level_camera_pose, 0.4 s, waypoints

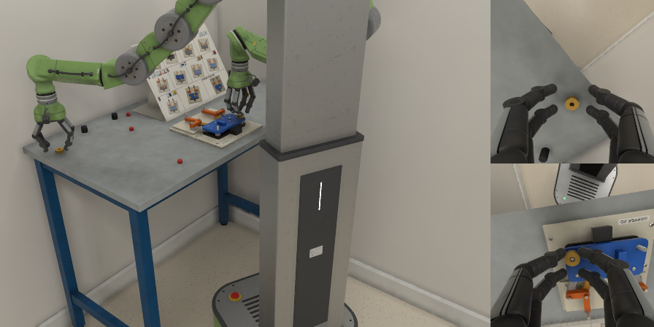R -22 705 1694, 0 100 0, -71 0 -71, 17, tips 18 -17 146, 18 16 147, -18 17 147, -18 -17 146. L -615 735 1481, 0 100 0, -98 0 -18, 47, tips 18 32 146, 18 -31 147, -18 -31 146, -18 31 146. Base. Camera 776, 0 48 88, 100 1 0
R495676674500600500429500429017t500500500i500500500m500500500r500500500 L346684620500600500402500482047t500500500i500500500m500500500r500500500 B500500500

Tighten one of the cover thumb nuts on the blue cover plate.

R495676674500600500516500401017i500501500m500501500 Li500499500
